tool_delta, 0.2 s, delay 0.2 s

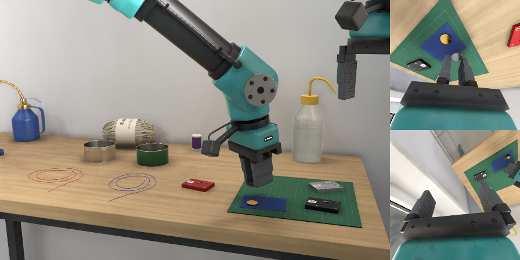R 252 65 526, 0 100 0, -76 0 65, 94. L 117 245 721, 17 98 9, -46 0 89, 19. Camera 289, 0 21 98, 100 1 0

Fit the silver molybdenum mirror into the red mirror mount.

R500500500 L536577492500496500498
